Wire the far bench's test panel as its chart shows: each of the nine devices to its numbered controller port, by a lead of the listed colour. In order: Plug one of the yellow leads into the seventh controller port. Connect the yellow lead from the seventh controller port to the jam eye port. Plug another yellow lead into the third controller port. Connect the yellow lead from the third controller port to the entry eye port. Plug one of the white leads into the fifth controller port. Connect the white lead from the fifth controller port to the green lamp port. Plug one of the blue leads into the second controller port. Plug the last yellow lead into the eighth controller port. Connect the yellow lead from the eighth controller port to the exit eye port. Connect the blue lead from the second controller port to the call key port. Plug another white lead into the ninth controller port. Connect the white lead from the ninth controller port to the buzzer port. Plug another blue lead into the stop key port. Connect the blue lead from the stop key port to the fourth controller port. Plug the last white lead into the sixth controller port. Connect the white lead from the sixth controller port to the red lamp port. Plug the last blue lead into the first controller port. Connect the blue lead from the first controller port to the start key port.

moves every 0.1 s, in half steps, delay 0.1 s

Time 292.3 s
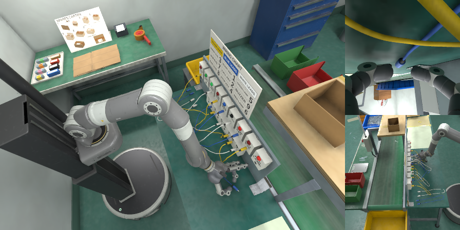C556 R553756297565566464557488581026t500474658i530625657m500523660r470624658e476618342

R504514499t500503499m500495500
Rt500503500m500495500
Rt500503500m500495500
Rt500503500m500495500
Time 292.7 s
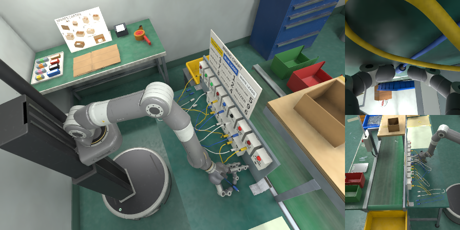C556 R554758296565566463558488581016t500477658i530626656m500517660r470624658e477622342

Rt500504500m500495500
Rt500504500m500495500
Rt500504501m500495500
Rt500504501m500495500
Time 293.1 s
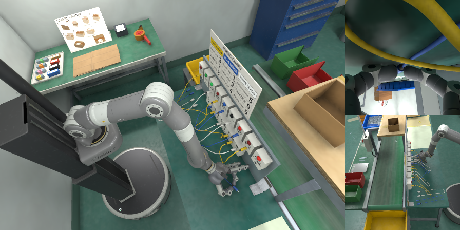C556 R554759297565566463558488581007t500481657i530626656m500511660r470624658e477622342

Rt500502499i500499501m500495497
R499498503t500510495i500496504m500484490r500498502
R497488503t500516490i500492507m500474481r500494505
R492474501t500519488i500491508m500472479r500490508
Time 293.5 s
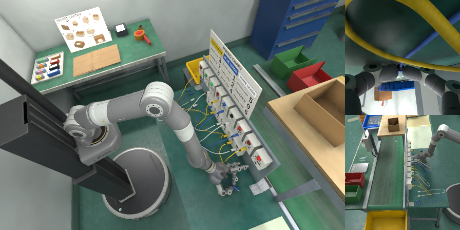C556 R554758297565566463558488581005t500481659i530624658m500510660r470623659e477621342

R487464499t500518488i500492507m500473481r500491507
R483456494t500515491i500491506m500478486r500492506e481456490
R479454491t500512493i500490507m500483490r500492505
R486470492i500492505r500492505
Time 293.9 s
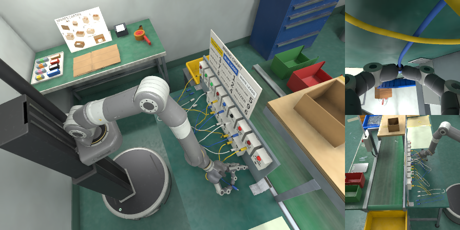C556 R551751297565566463558488581005t500481659i530614666m500509660r470614666e474614342

R495490498t500511494i500492505m500485491r500492505
Ri500493504r500492505
Ri500494503r500493504
Ri500495502
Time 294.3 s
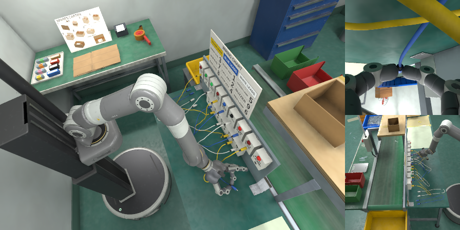C556 R550747296565566463558488581005t500481659i530604672m500509661r470604672e472610341

Ri500496502
Ri500496502r500498501
Ri500495502r500498501e504500499
R500502500
Re507498497
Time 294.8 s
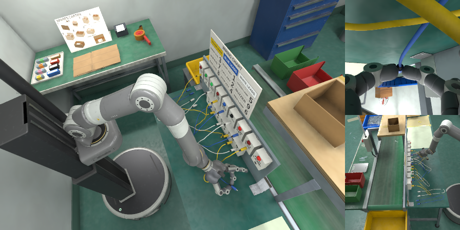C556 R550747296565566463558488581005t500481659i530597675m500509661r470599675e472610341

Re509496496
Re511496496
Re511498496
Re511496496
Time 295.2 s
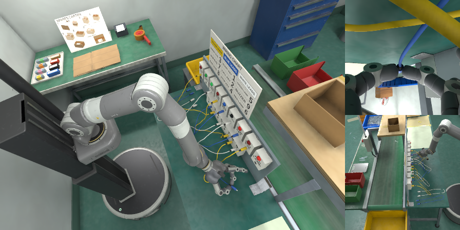C556 R550747295565566463558488581005t500481659i530594676m500509661r470598675e474609340

Re514496497
Re514496497
Re513496495
Re511496496
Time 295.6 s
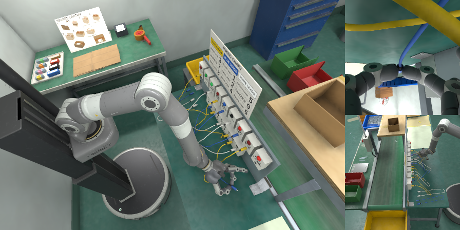C556 R550747295565566463558488581005t500481659i530594676m500509661r470598675e477608340

Re510496498
Re509498496
Re509496496
Re509496496
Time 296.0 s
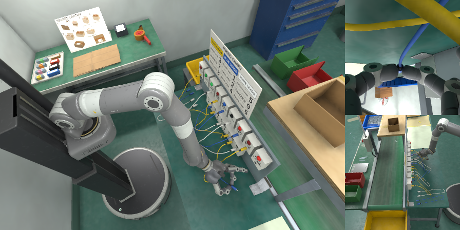C556 R550747296565566463558488581005t500481659i530594676m500509661r470598675e479608339

Re509498496
Re507498497
Re506498498
Re505496496
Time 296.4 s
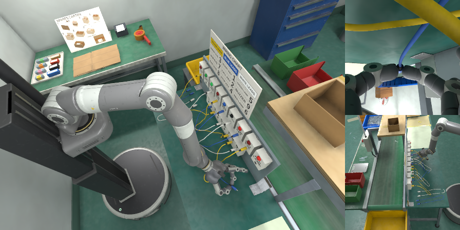C556 R550747296565566463558488581004t500481659i530594676m500509661r470598675e481607338

Re505496496
R500498500e504498499
Re502498499
hold
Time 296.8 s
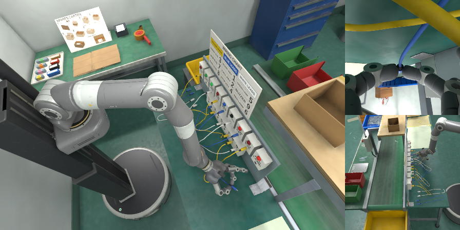C556 R550747295565566463558488581004t500481659i530594676m500509661r470598675e482607338

Re500496500
Re500496500
hold
hold
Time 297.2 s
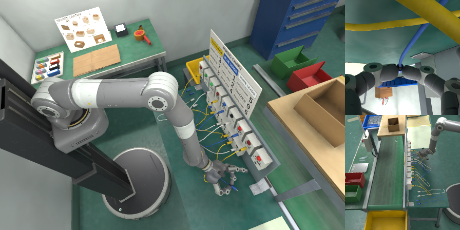C556 R550747296565566463558488581004t500481659i530594676m500509661r470598675e482606338

hold
R492484479500484500500
R482472458500470500500
R476468447500464500500t500513493m500482489r500499500
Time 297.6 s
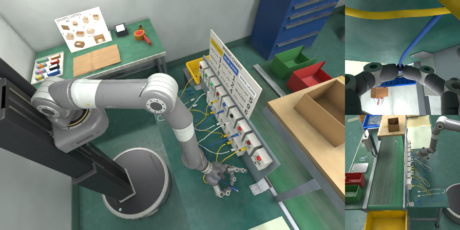C556 R549745293568566468551489585004t500482659i530594676m500509661r470598675e482605334

R475470452500462500500t500514491m500479486
R469470458500462500500t500516490m500476484r500499500
R461472464500462500500t500518489m500474482r500498501
R451474472502462499500t500519487m500472479
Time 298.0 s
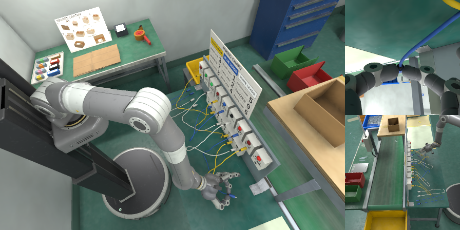C556 R543739283574566487526490596004t500482659i530594676m500510661r470597676e477598315

R442476481503462501500t500520487m500471478
R434478491500462500500r500499500
R425482500500462500500
R417486519502462499500e470482456
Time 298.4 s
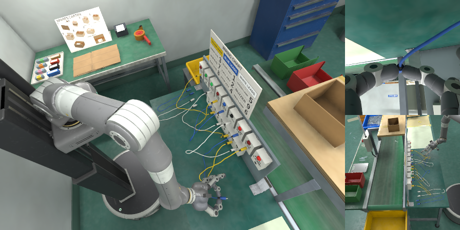C556 R529734280574567508498490599004t500482660i530594676m500510661r470595676e470593302

R414488533503464501500
R417494553503470501500
R424500571503478501500
R432504581504484500500
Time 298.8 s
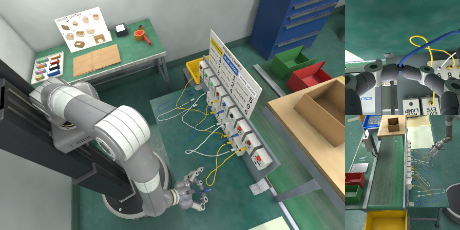C556 R511732290570567526475489596004t500482660i530594676m500510661r470595676e465590295

R440506585504488500500
R443506588504490500500
R447506591507492502500t500519487m500472479r500499500
R451504591510494503500t500515490i500497501m500477484r500497501
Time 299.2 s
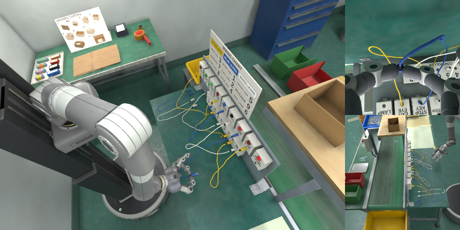C556 R498733309567566533467486594004t500482660i530594676m500510661r470595676e466590297

R457500595510496505500t500512492i500494502m500482488r500494502
R461500596512496504500t500510493i500497501m500484490r500497501
R467498598515496505500i500501500r500501500
R468496597515498507500
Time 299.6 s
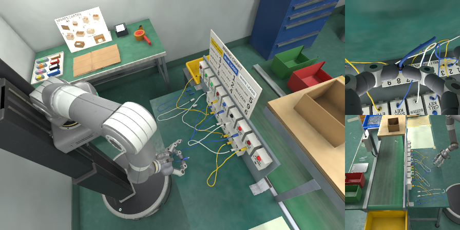C556 R489733328565565539465479591004t500482660i530590678m500510661r470590678e468592299

R471496599515498507500
R481492601519498506500
R491486602522498507500
R503480599525498510500t500511493i500501499m500483489r500501499
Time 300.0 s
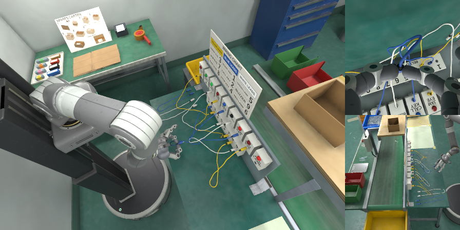C556 R483732350561563548466466588004t500482659i530593677m500510661r470593677e471595303

R512476598528500513500t500511494m500484490
R517476590528500511500t500511493m500483489
R518476581527498509500t500513492m500480487r500501500
R516480565522498509500t500515491i500501500m500478485
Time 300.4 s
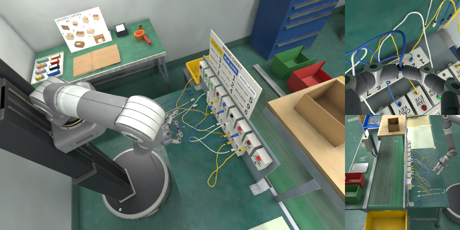C556 R485727372556557560470447579004t500482659i530594676m500510661r470594676e473596307

R513486546515498507500t500517489m500475482
R507492525510498503500t500518488m500473480
Rt500515490i500498501m500477484r500498501
Rt500512493i500495502m500482489r500495502
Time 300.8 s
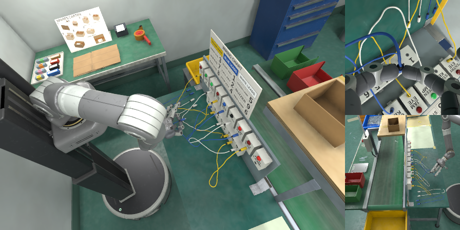C556 R488724383553551568472435571004t500482659i530595676m500510661r470595676e474596309

Rt500511493i500497501m500484490r500497501
Ri500499500r500499500
Ri500502499r500502499
hold
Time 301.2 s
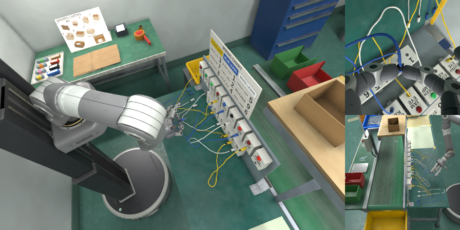C556 R488724383553551568472435571004t500482659i530592677m500510661r470591677e474596309

hold
hold
R516502513504516500500
R531506527509530501500
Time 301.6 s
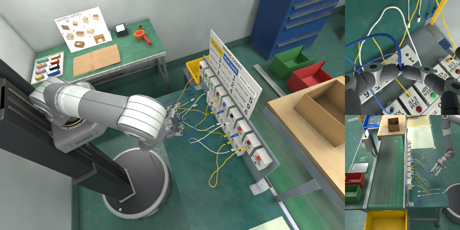C556 R488724383554551567473435571004t500482659i530593677m500510661r470593677e474596308

R537506531511532502500i500501500m500483489r500502500
R539506530511534502500t500513492m500480487
R543506529511534500500t500515491m500477485
R549510527511534500500t500517489m500475482
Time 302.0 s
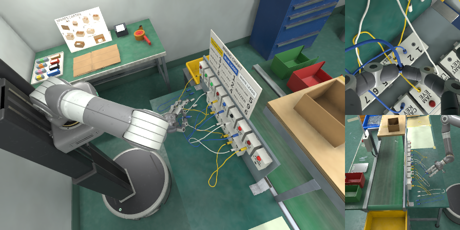C556 R497725390569547556492429570004t500482659i530594676m500509661r470595677e474607306

R565518520509532501500t500518488m500473480
R580524513508526499500t500520486m500470477r500500499
R584534500506508500500
R577540490504488499500
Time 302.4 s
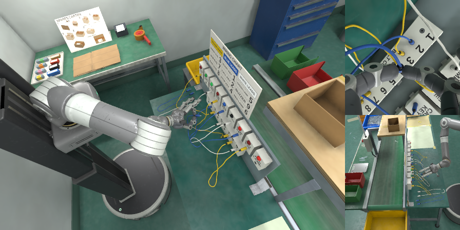C556 R513730394579543544506424565004t500482660i530594676m500509661r470595677e474620306

R561536486501474497500t500521486
R542528486501468497500
R531524491501464497500
R526520490499464496500
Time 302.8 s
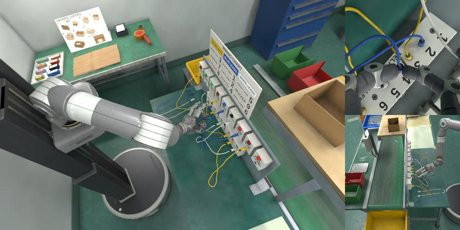C556 R525737392570541559492423563004t500482660i530595676m500509661r470595676e476619310

R522518492499464496500
R519516493499466498500
R511512494499480498500e502510506
R503504497500492500500e499506498
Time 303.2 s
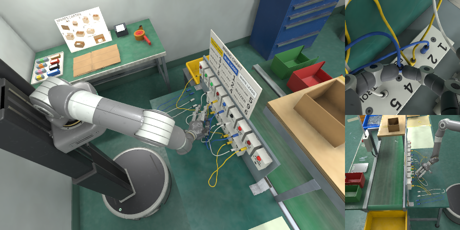C556 R529741391555539574475423559004t500482660i530595676m500509661r470595676e477619313

Rt500518488i500498501m500474481r500498501e499502498
R502498499t500515491i500495502m500478486r500494503
Rt500512493m500483490
Ri500499500r500498501
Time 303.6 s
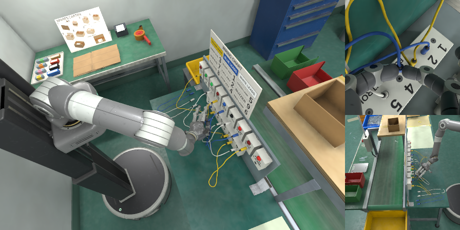C556 R529741390553539575473423558004t500482660i530592678m500509662r470592677e477620313

Ri500502499r500502499
R506496498499502498500
R521488494501504497500
R529484493501504497500
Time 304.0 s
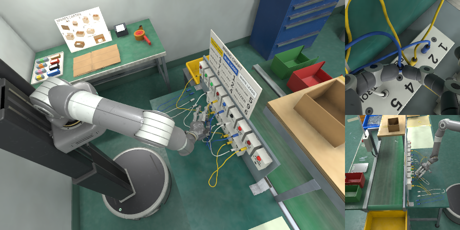C556 R530741390554539575474424559004t500482660i530592677m500509662r470592677e477620313

R525488499i500502499m500482488r500502499
R519494504t500514491m500479486
R515498505t500516490m500476484
R510498505t500518489m500474482
